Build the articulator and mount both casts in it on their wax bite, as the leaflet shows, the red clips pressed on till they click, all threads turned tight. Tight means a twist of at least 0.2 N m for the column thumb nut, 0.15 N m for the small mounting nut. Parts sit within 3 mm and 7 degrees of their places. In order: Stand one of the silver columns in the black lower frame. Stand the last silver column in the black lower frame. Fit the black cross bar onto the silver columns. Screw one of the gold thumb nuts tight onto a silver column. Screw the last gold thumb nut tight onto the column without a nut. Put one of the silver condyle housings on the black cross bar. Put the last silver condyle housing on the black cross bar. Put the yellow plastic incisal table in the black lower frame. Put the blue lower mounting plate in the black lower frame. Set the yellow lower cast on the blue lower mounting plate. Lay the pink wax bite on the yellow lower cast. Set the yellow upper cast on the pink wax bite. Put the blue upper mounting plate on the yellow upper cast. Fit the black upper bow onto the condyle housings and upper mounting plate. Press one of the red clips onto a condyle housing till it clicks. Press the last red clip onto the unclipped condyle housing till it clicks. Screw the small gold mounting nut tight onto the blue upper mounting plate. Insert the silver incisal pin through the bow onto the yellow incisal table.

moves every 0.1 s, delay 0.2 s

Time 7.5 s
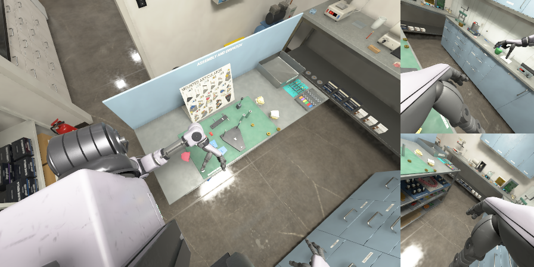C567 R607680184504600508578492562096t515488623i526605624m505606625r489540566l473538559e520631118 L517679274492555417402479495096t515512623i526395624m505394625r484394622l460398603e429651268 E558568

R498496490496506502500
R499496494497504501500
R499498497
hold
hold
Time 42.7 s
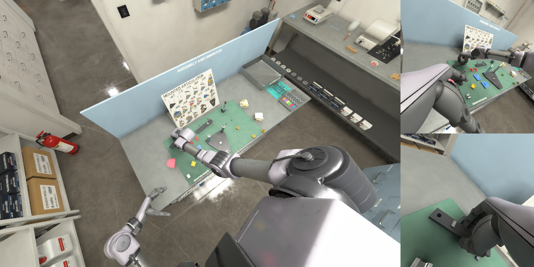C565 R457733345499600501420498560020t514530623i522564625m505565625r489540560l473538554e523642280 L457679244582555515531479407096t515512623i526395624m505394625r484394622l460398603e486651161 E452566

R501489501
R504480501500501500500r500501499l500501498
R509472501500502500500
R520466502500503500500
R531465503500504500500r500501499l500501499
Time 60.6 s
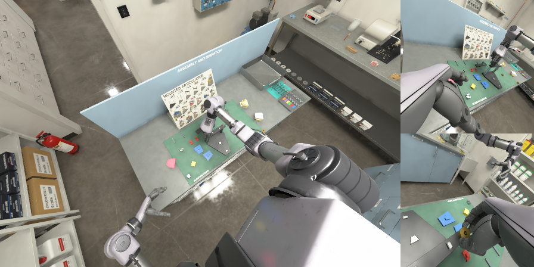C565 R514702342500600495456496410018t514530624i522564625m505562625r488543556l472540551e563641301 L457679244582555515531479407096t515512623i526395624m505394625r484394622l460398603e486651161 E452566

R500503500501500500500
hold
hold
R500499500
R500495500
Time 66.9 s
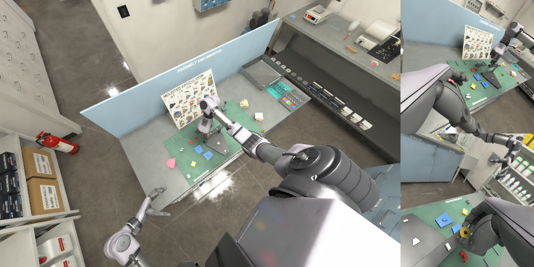C565 R510699340505600497454500411018t514531624i522564625m505563624r488543556l472540551e560642300 L457679244582555515531479407096t515512623i526395624m505394625r484394622l460398603e486651161 E452566

R500505500
R500505500t503514496i499490497m500496499
R500504500
hold
hold
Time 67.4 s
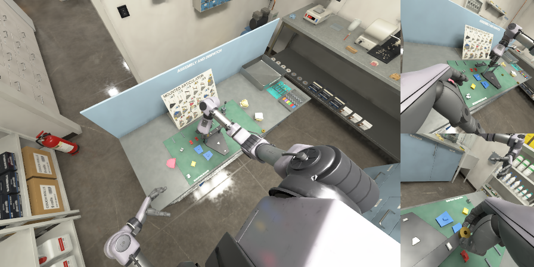C565 R510701340505600497454500411018t514530624i522564625m505563624r488543556l472540551e559642299 L457679244582555515531479407096t515512623i526395624m505394625r484394622l460398603e486651161 E452566

hold
R500502500502500500500
R501505499
R501505499502500500500
R500504500
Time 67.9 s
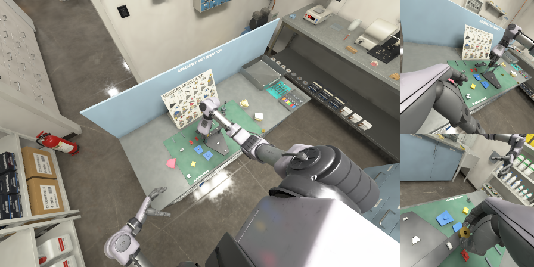C565 R510702340505600499454502411018t514530624i522564625m505562624r488543556l472540551e559643299 L457679244582555515531479407096t515512623i526395624m505394625r484394622l460398603e486651161 E452566

hold
hold
R500499500
R500495500
R500491500
R500487500
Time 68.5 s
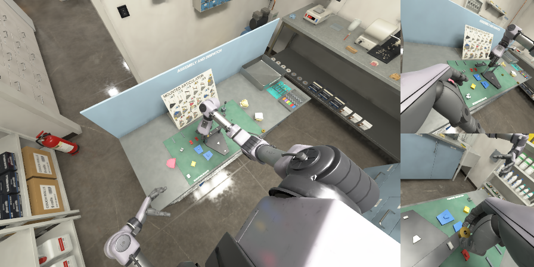C565 R510702340505600500454503411018t514530624i522564625m505562624r488543556l472540551e559643298 L457679244582555515531479407096t515512623i526395624m505394625r484394622l460398603e486651161 E452566

R499489500
Rt504514496
hold
R500500500
hold
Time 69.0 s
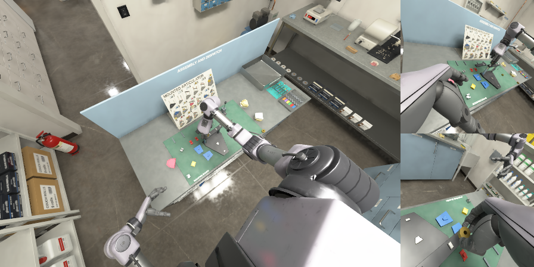C565 R510699340505600500454503411018t514530624i522564625m505562624r488543556l472540551e561643298 L457679244582555515531479407096t515512623i526395624m505394625r484394622l460398603e486651161 E452566

hold
R498501499499500500500
R495502498t501514496
R496503498499500500500
R498504499
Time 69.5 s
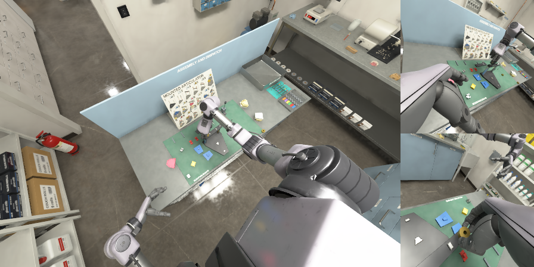C565 R510699340505600499454502411018t516530624i522565625m505562624r488543556l472540551e561643298 L457679244582555515531479407096t515512623i526395624m505394625r484394622l460398603e486651161 E452566

R500504501
R500504501
R500504500
R500504500
hold
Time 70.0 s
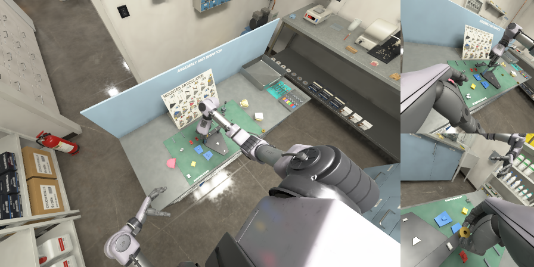C565 R509701339505600499454501411018t515530624i522564625m505562624r488543556l472540551e559643298 L457679244582555515531479407096t515512623i526395624m505394625r484394622l460398603e486651161 E452566

hold
hold
R500502500501500499500
R499504500501500498500
R499504500
R500503500
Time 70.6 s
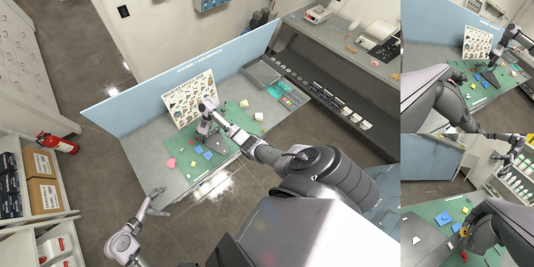C565 R509702339505600499454501411018t515530624i522565625m505562624r488543556l472540551e558643298 L457679244582555515531479407096t515512623i526395624m505394625r484394622l460398603e486651161 E452566

hold
hold
R500499500
R500496500m500498500
R500491500
R500487500
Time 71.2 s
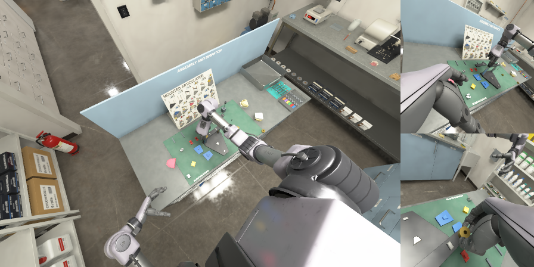C565 R509703339507600500455503411018t515530624i522565625m505562624r488543556l472540551e557643297 L457679244582555515531479407096t515512623i526395624m505394625r484394622l460398603e486651161 E452566

R499488501t502516496i499488497m500495499
hold
hold
hold
hold
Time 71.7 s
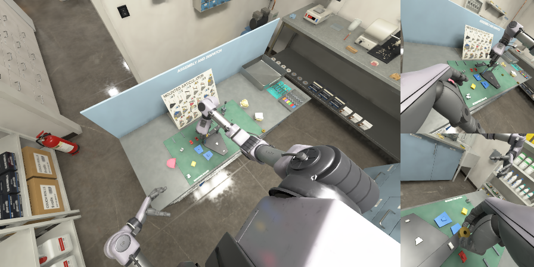C565 R509699339507600500454503411018t515531624i522565626m505562625r488543556l472540551e558643298 L457679244582555515531479407096t515512623i526395624m505394625r484394622l460398603e486651161 E452566

hold
R498500499500500502500t502514496i499490497m500496499
R495500498500501503500t502513496m500497499
R496502498
R498504499500500501500
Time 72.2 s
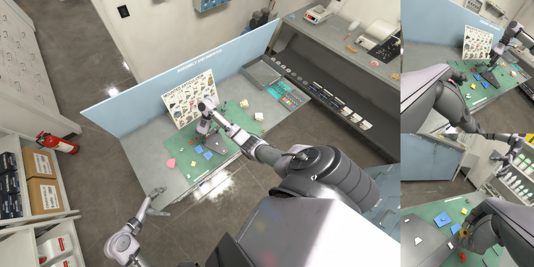C565 R508699339505600500454502411018t515530624i522564626m505562626r488543556l472540551e559643298 L457679244582555515531479407096t515512623i526395624m505394625r484394622l460398603e486651161 E452566

R500505500
R500504500t502514496m500496498
R500504500
R501505500t502515495i499489496
Rt502516495
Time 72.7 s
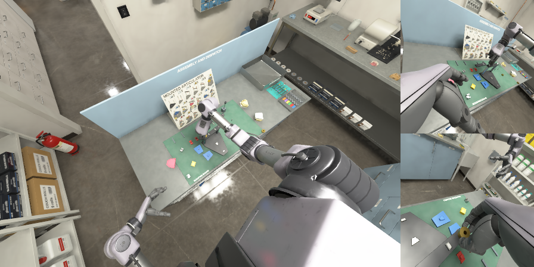C565 R507700339504600500454502411018t515530624i522564626m505562625r488543556l472540551e558643297 L457679244582555515531479407096t515512623i526395624m505394625r484394622l460398603e486651161 E452566

hold
Rm500496499
hold
hold
R501501499
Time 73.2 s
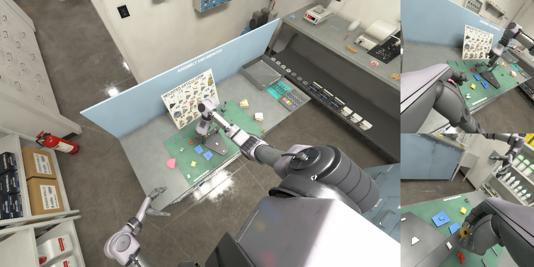C565 R507701339504600500454501411018t514530624i522564625m505562625r488543556l472540551e558643297 L457679244582555515531479407096t515512623i526395624m505394625r484394622l460398603e486651161 E452566

R501498499
R501496500
R500494500
hold
hold
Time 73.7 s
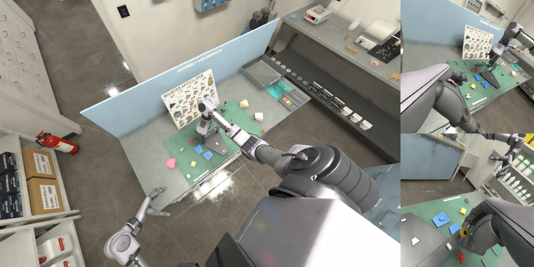C565 R508700339504600500454501411018t514530624i522564625m505562625r488543556l472540551e559643297 L457679244582555515531479407096t515512623i526395624m505394625r484394622l460398603e486651161 E452566

hold
R500501499502500502500
R500502498503500503500
R501503498502500502500
R500504500
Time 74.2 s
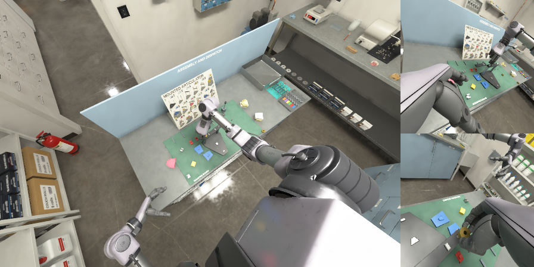C565 R507699339503600501454502411018t514530624i522564625m505562625r488543556l472540551e560643297 L457679244582555515531479407096t515512623i526395624m505394625r484394622l460398603e486651161 E452566

R500504500
R500504500
hold
hold
hold
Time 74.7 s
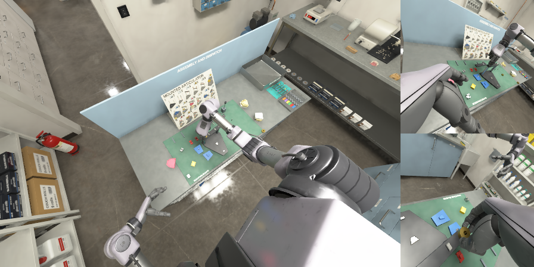C565 R507701338501600502454503411018t514530624i522564625m505562625r488543556l472540551e561644296 L457679244582555515531479407096t515512623i526395624m505394625r484394622l460398603e486651161 E452566

R500503500
R500506500500500501500t504516496m500495498
R500506500
R500503500
R500502500
hold
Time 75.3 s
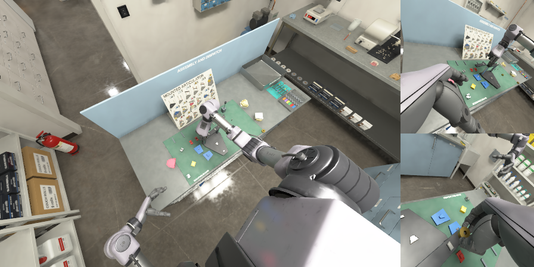C565 R507703338500600502454502411018t515530624i522564625m505562625r488543556l472540551e560644296 L457679244582555515531479407096t515512623i526395624m505394625r484394622l460398603e486651161 E452566

hold
R500501500500509500500
R500501500500520500500
R501501500500534500500t501516495
R501501500500545500500
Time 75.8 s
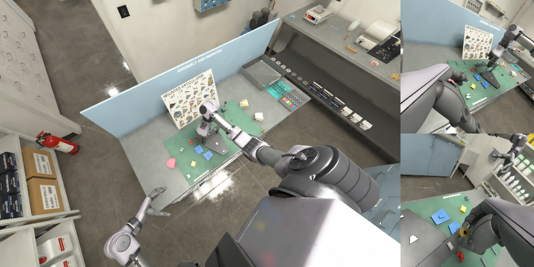C565 R507703338501600502450503413018t516530624i522564625m505561625r488543556l472540551e561644296 L457679244582555515531479407096t515512623i526395624m505394625r484394622l460398603e486651161 E452566

R501500499500552500500
R501500500500554501500
R502500500500553501500
R502500499501553501500
R502500499501554500500
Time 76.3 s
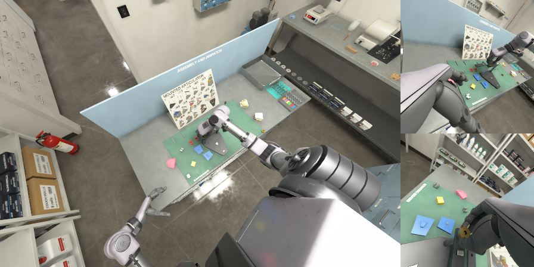C565 R508702338503600501407504464018t514530624i522564625m505562625r488543556l472540551e580645286 L457679244582555515531479407096t515512623i526395624m505394625r484394622l460398603e486651161 E452566

R501501499501553500500
R501501498501554500500
R501501498501553500500
R500501498501553500500
R500501498501551499500t504515496m500493497
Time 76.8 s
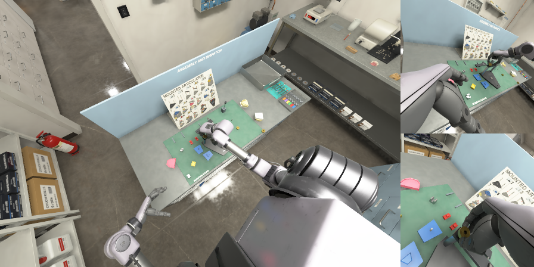C565 R508703338502600498422503562018t514531624i522565625m505562625r488543556l472540551e579650263 L457679244582555515531479407096t515512623i526395624m505394625r484394622l460398603e486651161 E452566

R500501498501541499500
R501502498500528499500
R501502498500515500500
hold
hold
